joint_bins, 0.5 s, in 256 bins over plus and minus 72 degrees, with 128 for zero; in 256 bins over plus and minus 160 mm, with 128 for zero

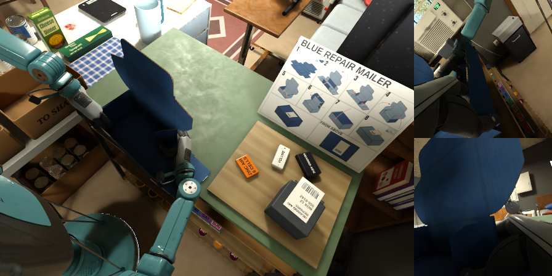R joints 19 24 -26 76 120 -31 -42, 520 -95 16, 12 89 -44, 93 6 37, 44, tips 24 20 124, 21 81 126, 4 78 125. L joints 86 46 -111 110 83 -29 -23, 409 110 31, 7 0 -100, -13 99 -1, 2, tips 29 -43 124, 20 -59 122, 4 -61 125. Torso joints 335. Base. Camera 244 -395 720, 45 23 -86, 59 -80 9

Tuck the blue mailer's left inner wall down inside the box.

128 128 128 128 128 128 128 133 128 128 128 128 128 128 128 128 128 127 129 128 131 121 129 136 0 127 129 129 128 127 129 128 128 128 128 128 128 128
